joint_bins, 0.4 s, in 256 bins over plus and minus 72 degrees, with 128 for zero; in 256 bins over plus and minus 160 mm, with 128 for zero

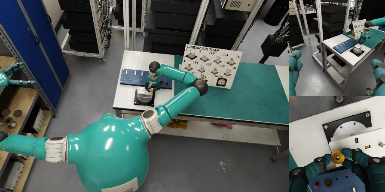R joints 71 99 -62 122 -80 82 167, 358 -374 119, 0 -1 -100, 59 81 -1, 16, tips 0 -17 145, 12 17 146, -12 16 146. L joints 50 70 23 93 -57 93 -113, 419 318 450, 35 -87 -34, -92 -38 2, 126, tips 0 75 145, 12 -74 147, -12 -74 147. Torso joints 477. Base. Camera -393 -2 1272, 51 -22 -83, -32 -95 5

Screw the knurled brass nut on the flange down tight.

130 129 126 128 128 127 97 43 128 120 130 128 135 130 128 135 130 128 128 128 128 128 128 128 255 128 128 128 128 128 128 128 128 128 128 128 128 128
